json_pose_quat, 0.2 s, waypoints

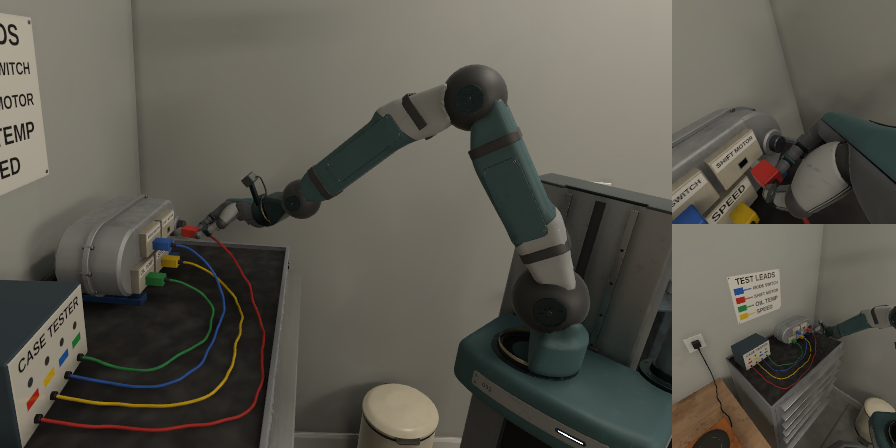R 350 -601 94, 76 -35 -55, -44 -90 -2, 6, tips 15 32 124, 16 62 124, 6 44 67. Base. Camera 785 216 448, -67 -66 -33, -72 69 9
{"arm": {"position": [0.350, -0.601, 0.094], "rotation": [0.097, 0.856, -0.202, 0.465], "gripper": 0.006, "thumb": [0.015, 0.032, 0.124], "index": [0.016, 0.062, 0.124], "middle": [0.006, 0.044, 0.067]}, "base": [0.000, 0.000, 0.000]}

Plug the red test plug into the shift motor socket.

{"arm": {"position": [0.355, -0.602, 0.096], "rotation": [0.096, 0.857, -0.197, 0.466], "gripper": 0.000, "thumb": [0.016, 0.035, 0.123], "index": [0.016, 0.060, 0.124], "middle": [0.006, 0.044, 0.066]}}
